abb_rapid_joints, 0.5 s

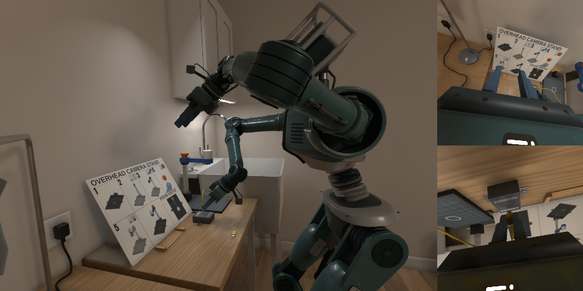R joints 89 18 -128 111 -149 78 -52, 476 -96 809, 69 -15 -71, 20 98 0, 14. L joints 112 50 -82 123 -108 83 65, 484 153 1169, 74 -12 -67, -15 -99 0, 36. Torso joints 374. Base. Camera 297 817 1169, 12 -99 -11, -99 -12 -5
T_ROB_R: MoveAbsJ [89.5,17.8,-128.1,111.1,-148.8,78.2,-51.9], vmax, fine, tool0;
T_ROB_R: g_MoveTo 13.7;
T_ROB_L: MoveAbsJ [112.4,50.5,-82.0,122.8,-107.7,82.5,65.4], vmax, fine, tool0;
T_ROB_L: g_MoveTo 36.3;
Set_torso [373.9];
Set_base [0.0,0.0,0.0];

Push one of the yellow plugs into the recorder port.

T_ROB_R: MoveAbsJ [88.5,17.6,-128.5,110.0,-149.5,77.6,-51.5], vmax, fine, tool0;
T_ROB_R: g_MoveTo 0.0;
Set_base [-0.1,-0.3,0.0];
